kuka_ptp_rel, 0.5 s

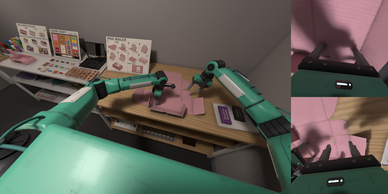R joints 63 31 -60 76 74 -90 38, 689 -183 100, -1 22 -97, 0 -97 -22, 59. L joints 62 20 -77 83 64 -89 -30, 611 56 15, 0 0 -100, -100 0 0, 99. Torso joints 654. Base. Camera 124 20 638, 60 16 -78, 27 -96 0

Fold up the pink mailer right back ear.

R: PTP_REL {A1 0.71, A2 -6.58, A3 -5.93, A4 -12.40, A5 -5.82, A6 3.48, A7 -3.77}
L: PTP_REL {A1 0.01, A2 0.03, A3 0.00, A4 0.11, A5 -0.02, A6 -0.03, A7 0.07}
L: GRIP(99.6)
SET_base({forward 0.0, left -0.1, turn_left -0.04})
